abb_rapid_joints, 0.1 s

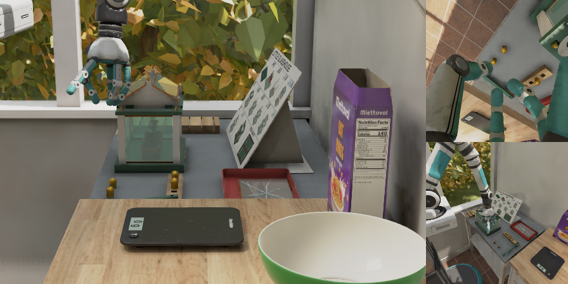R joints -1 29 133 -33 27 45, 418 -51 207, -6 -25 -97, 98 -22 0, 30, tips 0 -23 146, 112 -36 130, 13 18 146, -14 19 147, -111 -36 131. Torso joints 912. Base. Camera 809 -1714 594, -7 96 -28, 100 8 1
MoveAbsJ [-1.4,28.5,132.5,-33.1,26.5,44.6], vmax, fine, tool0;
g_MoveTo 29.6;
Set_thumb [0.0,-22.7,146.3];
Set_index [112.2,-36.3,129.8];
Set_middle [13.5,18.2,146.5];
Set_ring [-13.5,18.6,146.5];
Set_little [-110.8,-36.0,130.9];
Set_torso [912.4];
Set_base [0.0,0.0,0.0];

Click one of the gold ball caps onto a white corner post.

MoveAbsJ [-0.8,34.4,131.1,-43.3,23.2,45.7], vmax, fine, tool0;
g_MoveTo 29.5;
Set_thumb [0.0,-22.9,146.4];
Set_index [113.7,-36.6,129.2];
Set_middle [13.4,18.3,146.0];
Set_ring [-13.1,18.9,146.0];
Set_little [-113.0,-36.6,129.3];
